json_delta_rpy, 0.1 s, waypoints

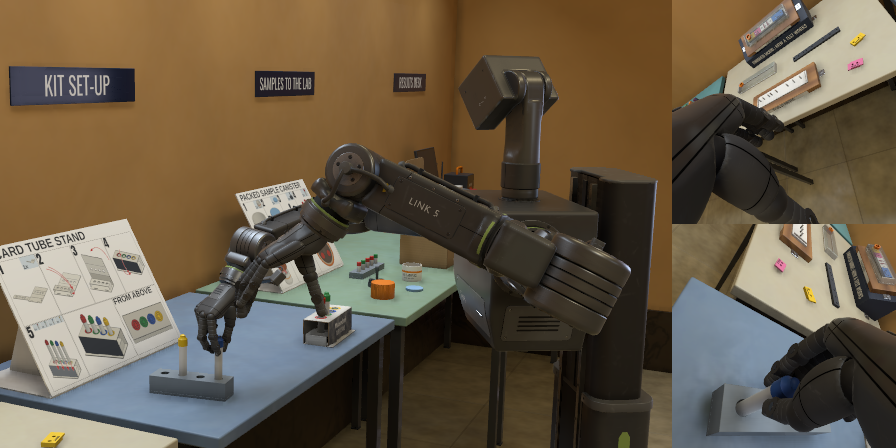R 557 -169 95, 0 0 -100, 75 66 0, 6, tips 12 28 105, 21 47 106, 5 47 105, -8 34 49, -18 33 44. L 461 338 302, -1 0 -100, -99 15 1, 81, tips 12 10 103, 18 -89 104, 3 -90 105, -10 -90 102, -24 -88 86. Base. Camera 513 1496 605, -10 -98 -16, -99 10 2

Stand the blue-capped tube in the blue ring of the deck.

{"right": {"position": {"x": -0.8, "y": 0.1, "z": 18.1}, "rotation": {"roll": 0.4, "pitch": 0.1, "yaw": -0.4}, "grip": 0.00, "thumb": {"thumb_x": 2.4, "thumb_y": 12.6, "thumb_z": -4.1}, "index": {"index_x": -1.9, "index_y": -7.1, "index_z": -2.0}, "middle": {"middle_x": 0.3, "middle_y": -4.3, "middle_z": -2.1}, "ring": {"ring_x": -0.8, "ring_y": 0.0, "ring_z": -0.9}, "little": {"little_x": 0.1, "little_y": 0.7, "little_z": -1.0}}, "left": {"position": {"x": -0.2, "y": -0.5, "z": 0.2}, "rotation": {"roll": 0.2, "pitch": 0.0, "yaw": -0.5}, "grip": 0.99, "thumb": {"thumb_x": 0.0, "thumb_y": 0.0, "thumb_z": 0.2}, "index": {"index_x": 0.1, "index_y": 0.6, "index_z": 0.6}, "middle": {"middle_x": 0.1, "middle_y": -0.2, "middle_z": 0.0}, "ring": {"ring_x": 0.1, "ring_y": 0.5, "ring_z": 0.0}, "little": {"little_x": 0.1, "little_y": -0.4, "little_z": 0.1}}, "base": {"forward": -0.3, "left": 0.9, "turn_left": 0.1}}
